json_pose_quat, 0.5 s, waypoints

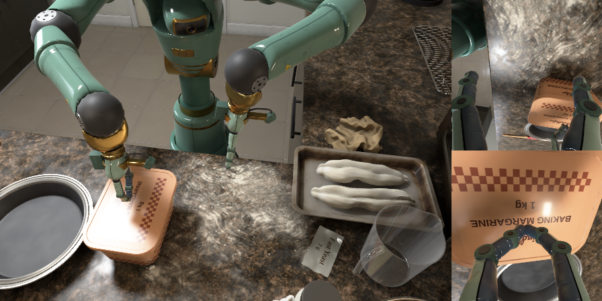R 522 12 114, 18 7 -98, 98 10 19, 0, tips 0 -5 96, 0 1 97. L 402 182 156, -5 -16 -99, 99 10 -7, 83, tips 0 49 97, 0 -49 97. Camera 824 256 612, -66 -13 -74, -17 98 -2
{"right": {"position": [0.522, 0.012, 0.114], "rotation": [0.044, 0.665, 0.740, 0.086], "gripper": 0.000, "thumb": [0.000, -0.005, 0.096], "index": [0.000, 0.001, 0.097]}, "left": {"position": [0.402, 0.182, 0.156], "rotation": [0.036, 0.665, 0.742, -0.079], "gripper": 0.083, "thumb": [0.000, 0.049, 0.097], "index": [0.000, -0.049, 0.097]}}

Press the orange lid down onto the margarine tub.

{"right": {"position": [0.524, 0.014, 0.111], "rotation": [0.044, 0.665, 0.741, 0.088], "thumb": [0.000, -0.002, 0.094], "index": [0.000, -0.004, 0.093]}, "left": {"position": [0.396, 0.186, 0.159], "rotation": [0.033, 0.665, 0.742, -0.079]}}
